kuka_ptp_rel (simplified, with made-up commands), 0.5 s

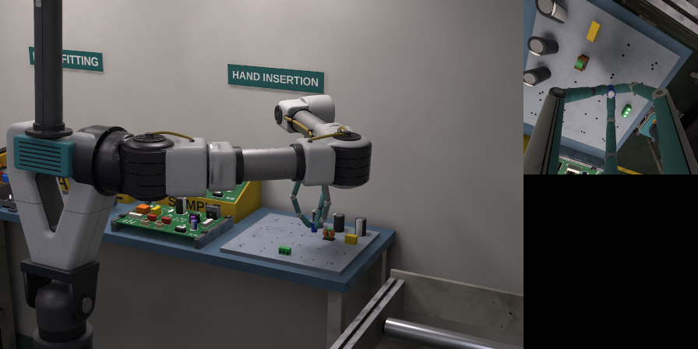R joints 93 55 -86 103 89 -92 -129, 611 -309 880, 0 0 -100, -100 6 0, 10, tips 0 -10 198, 10 6 199, -10 6 199. Torso joints 280. Base. Camera -1134 -1052 1604, 85 43 -30, 46 -89 0

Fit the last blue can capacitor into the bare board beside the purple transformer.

PTP_REL {A1 1.37, A2 -6.91, A3 -0.16, A4 4.57, A5 1.80, A6 -0.69, A7 58.12}
GRIP(29.6)
SET_middle({middle_x 0.1, middle_y -1.0, middle_z -0.1})
